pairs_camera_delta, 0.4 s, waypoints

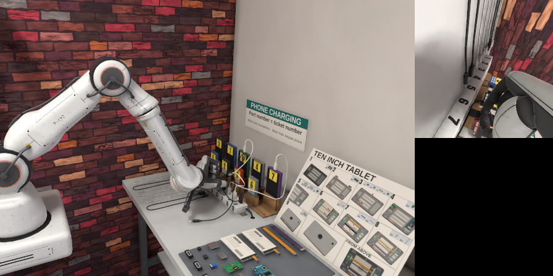R 73 178 1342, 83 24 51, -43 -30 85, 0, tips 23 58 155, 26 77 157, 10 64 89, -14 61 80, -31 59 73. Base. Camera 662, 3 -95 -32

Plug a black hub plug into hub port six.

position x=+0 y=-1 z=-1 rotation rx=+0.1 ry=+0.1 rz=-0.3 grip=+4 thumb thumb_x=+1 thumb_y=-11 thumb_z=+0 index index_x=-1 index_y=+10 index_z=-1 middle middle_x=-1 middle_y=-3 middle_z=+15 ring ring_x=+0 ring_y=-4 ring_z=+13 little little_x=+1 little_y=-4 little_z=+11 | base forward=+0 left=+0 turn_left=+0.0
